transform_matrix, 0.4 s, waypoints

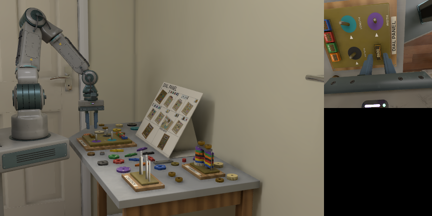R 370 15 77, -4 -10 -99, -94 34 0, 25. Base. Camera -708 -1624 513, 67 72 -18, 74 -68 1
matrix: -0.341 -0.939 -0.040 0.370 -0.934 0.344 -0.096 0.015 0.104 0.005 -0.995 0.077; gripper: 0.025
base: 0.000 0.000 0.000

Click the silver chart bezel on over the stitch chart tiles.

matrix: -0.342 -0.939 -0.041 0.370 -0.934 0.344 -0.095 0.015 0.103 0.006 -0.995 0.163
